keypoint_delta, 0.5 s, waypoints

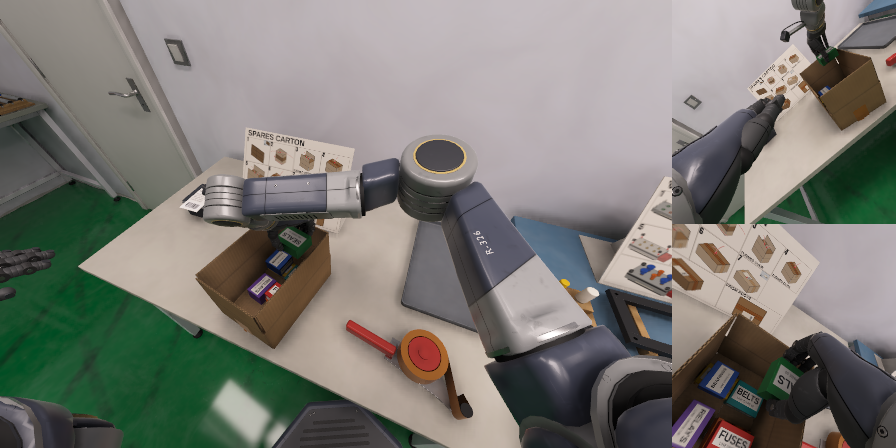R -113 452 376, 1 100 -1, 54 0 84, 49, tips 15 13 124, 21 78 125, 4 78 125, -13 77 122, -27 76 109. L -511 365 140, 14 97 22, -51 26 -82, 30, tips 56 -104 74, 27 -144 97, 4 -153 102, -18 -145 97, -40 -123 85. Base. Head -3 47. Camera 1426, 0 73 68, 100 0 0

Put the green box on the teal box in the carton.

R502617499509499515488499490t499519497i500491499m500495499r500497499l500499500 L500499501502500498502501498t499500500i500501501l500500500 B500500500
